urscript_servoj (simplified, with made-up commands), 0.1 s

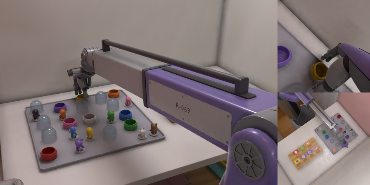R joints 30 83 318 1 -46 -2, 838 -441 35, 0 0 -100, 88 -48 0, 66, tips 15 6 122, 24 85 123, 6 89 123, -9 31 79, -18 33 70. Torso joints 641. Base. Camera 60 447 605, 44 -78 -43, -87 -49 0
servoj([0.5297, 1.4402, 0.318, 0.0191, -0.7951, -0.0343])
rq_move(73)
set_thumb([0.015, 0.006, 0.122])
set_index([0.024, 0.085, 0.123])
set_middle([0.006, 0.089, 0.123])
set_ring([-0.009, 0.031, 0.079])
set_little([-0.018, 0.033, 0.070])
set_torso([0.641])
set_base([0.000, 0.000, 0.0000])

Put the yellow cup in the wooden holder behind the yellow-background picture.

servoj([0.5294, 1.4332, 0.318, 0.0185, -0.7873, -0.0337])
rq_move(84)
set_thumb([0.015, 0.009, 0.122])
set_index([0.024, 0.087, 0.123])
set_middle([0.006, 0.085, 0.123])
set_little([-0.018, 0.033, 0.071])
set_base([0.000, 0.000, 0.0004])
